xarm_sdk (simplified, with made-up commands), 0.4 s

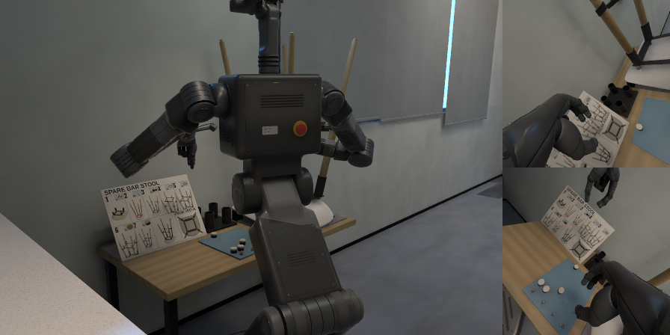R 346 -126 823, -7 4 -100, 80 60 -3, 38, tips 15 21 125, 24 73 125, 6 73 125, -10 40 66, -21 40 59. L 483 116 909, 8 -3 -100, -97 23 -9, 38, tips 15 -20 124, 24 -73 125, 6 -73 125, -10 -40 66, -21 -39 60. Base. Camera -1222 600 1266, 89 -40 -21, -41 -91 0
right.set_servo_cartesian([345.6, -125.6, 823.3, -178.1, -4.4, 126.7])
right.set_gripper_position(332)
right.move_thumb(14.5, 20.8, 124.5)
right.move_index(23.6, 73.4, 125.2)
right.move_middle(6.3, 73.2, 125.4)
right.move_ring(-9.6, 40.2, 66.0)
right.move_little(-21.5, 39.5, 59.0)
left.set_servo_cartesian([483.4, 116.2, 909.5, -175.1, -0.8, -103.4])
left.set_gripper_position(337)
left.move_thumb(15.2, -20.1, 124.2)
left.move_index(24.0, -73.1, 125.3)
left.move_middle(6.2, -73.3, 125.3)
left.move_ring(-9.8, -39.7, 66.3)
left.move_little(-20.9, -38.9, 59.6)
base.move(0.0, 0.0, 0.0)

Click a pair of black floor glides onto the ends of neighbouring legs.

right.set_servo_cartesian([345.4, -125.6, 782.3, -178.2, -4.3, 126.7])
right.move_thumb(14.6, 20.7, 124.5)
right.move_index(23.6, 73.6, 125.2)
right.move_ring(-9.6, 40.3, 66.1)
right.move_little(-21.3, 39.5, 59.1)
left.set_servo_cartesian([482.9, 115.9, 867.1, -175.1, -0.8, -103.4])
left.move_thumb(15.3, -19.9, 124.2)
left.move_middle(6.1, -73.7, 125.2)
left.move_ring(-9.8, -39.8, 66.5)
left.move_little(-20.6, -38.9, 59.6)
